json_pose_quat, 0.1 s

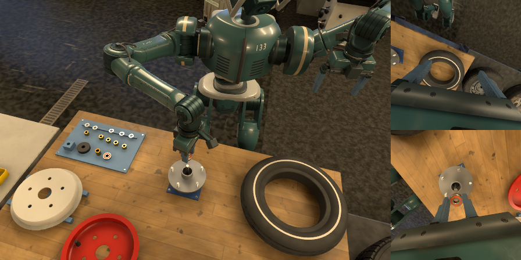R 480 -157 183, -1 0 -100, 93 -38 -1, 30. L 309 280 362, 0 0 -100, 0 100 0, 110. Base. Camera 981 -126 894, -65 -2 -76, -8 100 5
{"right": {"position": [0.480, -0.157, 0.183], "rotation": [0.004, -0.830, -0.557, 0.002], "gripper": 0.030}, "left": {"position": [0.309, 0.280, 0.362], "rotation": [0.000, 0.000, 1.000, 0.000], "gripper": 0.110}, "base": [0.000, 0.000, 0.000]}

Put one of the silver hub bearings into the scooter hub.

{"right": {"position": [0.481, -0.156, 0.164], "gripper": 0.000}}
